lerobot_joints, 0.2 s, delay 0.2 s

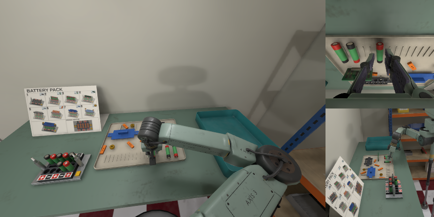R joints 72 90 -78 145 -98 92 -107, 580 -2 53, 31 0 -95, 2 100 0, 28. Torso joints 614. Base. Camera 243 -11 560, 81 -10 -58, -12 -99 0
{"j1.pos": 72.2, "j2.pos": 89.7, "j3.pos": -78.3, "j4.pos": 145.0, "j5.pos": -97.8, "j6.pos": 91.8, "j7.pos": -107.0, "grip.pos": 23, "t1.pos": 613.6, "forward.pos": 0.0, "left.pos": 0.0, "turn_left.pos": 0.0}

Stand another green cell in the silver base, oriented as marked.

{"j1.pos": 72.7, "j2.pos": 88.3, "j3.pos": -82.9, "j4.pos": 145.7, "j5.pos": -102.3, "j6.pos": 90.2, "j7.pos": -106.7, "grip.pos": 23, "t1.pos": 613.7, "forward.pos": 0.0, "left.pos": 0.0, "turn_left.pos": 0.0}
